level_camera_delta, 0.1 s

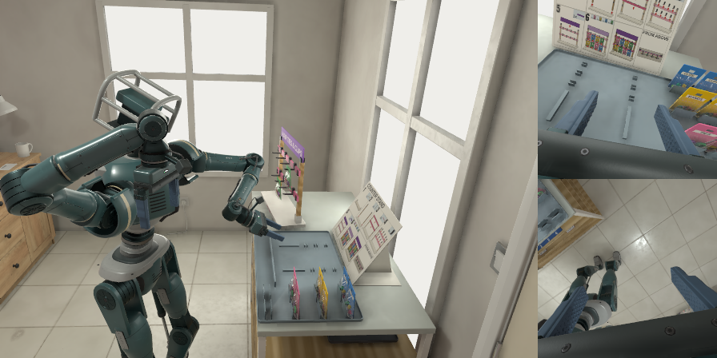R -240 424 797, 1 100 -1, -32 0 -95, 110. L 67 763 1293, 88 47 10, 11 0 -99, 76. Base. Camera 933, 1 38 92, 100 -3 0

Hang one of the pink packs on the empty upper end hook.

R500500500 L499515449500502499500 B500500500
